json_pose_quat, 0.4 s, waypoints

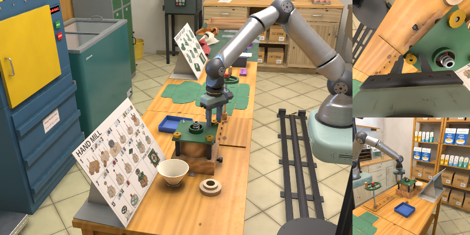R 533 176 161, 0 0 -100, 64 77 0, 42. Base. Camera 382 1473 851, 20 -87 -46, -98 -22 -2
{"arm": {"position": [0.533, 0.176, 0.161], "rotation": [0.001, 0.342, 0.940, 0.001], "gripper": 0.042}, "base": [0.000, 0.000, 0.000]}

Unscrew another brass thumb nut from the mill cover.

{"arm": {"position": [0.533, 0.176, 0.162], "rotation": [0.001, 0.738, 0.675, 0.001]}}
